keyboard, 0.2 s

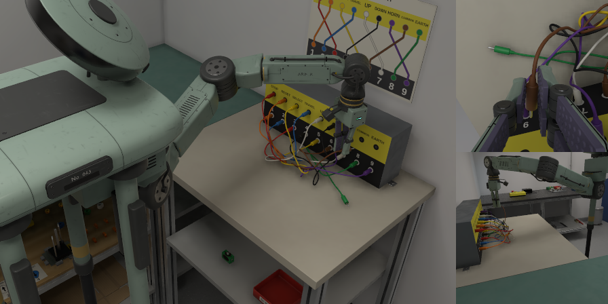R 359 840 1231, 2 100 1, -42 0 91, 11. Base. Camera 997, 2 58 82, 100 -3 0

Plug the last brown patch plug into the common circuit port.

> d20 f2 w26 q13 l1 x11
